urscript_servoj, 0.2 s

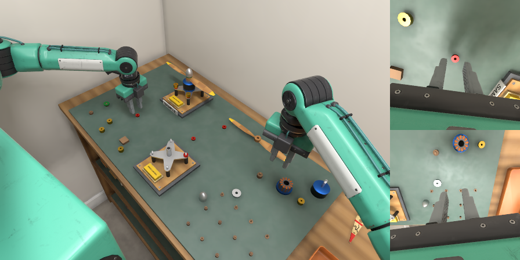R joints 82 48 -73 107 88 -102 59, 563 -237 216, -1 0 -100, -2 -100 0, 25. L joints 73 56 -85 100 79 -83 -46, 578 327 56, -1 0 -100, 100 -1 -1, 29. Torso joints 682. Base. Camera 109 -305 769, 54 40 -74, 61 -79 1
servoj([1.4362, 0.8342, -1.2791, 1.8651, 1.5391, -1.7843, 1.0375]) # right
rq_move(198) # right
servoj([1.2809, 0.9786, -1.4844, 1.7539, 1.3874, -1.4512, -0.7983]) # left
rq_move(188) # left
set_torso([0.682])
set_base([0.000, 0.000, 0.0000])

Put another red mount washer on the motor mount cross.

servoj([1.2649, 0.9743, -1.4893, 1.7459, 1.3754, -1.4344, -0.7997]) # left
